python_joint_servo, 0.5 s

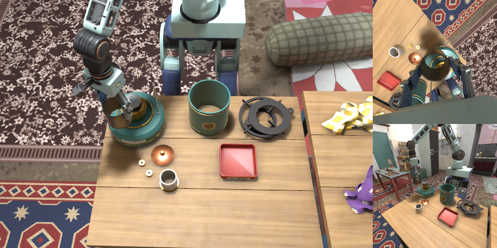R joints 37 30 8 100 -5 52 2, 452 -258 246, -2 0 -100, -48 -87 0, 81. Torso joints 388. Base. Camera 1042 11 1134, -51 -4 -86, -4 100 -3
arm.servo_j([0.650, 0.515, 0.136, 1.741, -0.092, 0.907, 0.032])
arm.gripper.move(0.081)
torso.move(0.388)
base.move(0.000, 0.000, 0.000)

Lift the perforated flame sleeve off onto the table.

arm.servo_j([0.582, 0.827, 0.110, 1.490, -0.116, 0.833, 0.076])
arm.gripper.move(0.074)
